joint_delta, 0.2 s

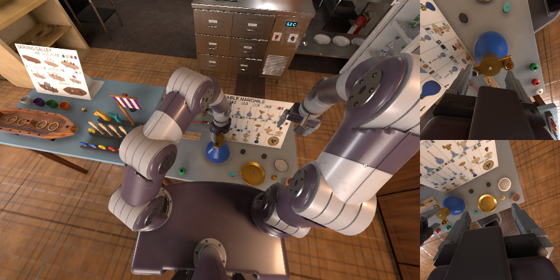R joints 22 1 22 113 0 36 -1, 379 -318 396, 13 -5 -99, -36 -93 0, 94. L joints -30 40 22 87 1 31 -107, 433 -31 229, 0 -1 -100, -69 73 -1, 76. Torso joints 774. Base. Camera 9 1 933, 49 2 -87, 4 -100 0

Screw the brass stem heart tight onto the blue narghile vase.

L501502500497503505770500 B500500500
